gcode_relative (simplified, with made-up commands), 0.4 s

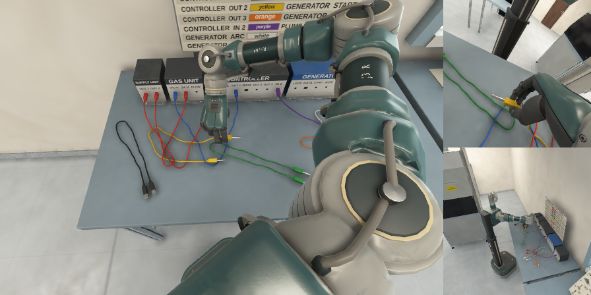R 379 -260 899, -12 -5 -99, -70 72 5, 8, tips 15 34 124, 24 58 125, 6 56 125, -10 43 56, -22 41 51. Base. Head -37 60. Camera 105 -45 1440, 39 -30 -87, -61 -79 0

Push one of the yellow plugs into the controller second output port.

G91 G1 X6.6 Y-51.6 Z1.3 A-0.3 B0.5 C27.2 S0.0
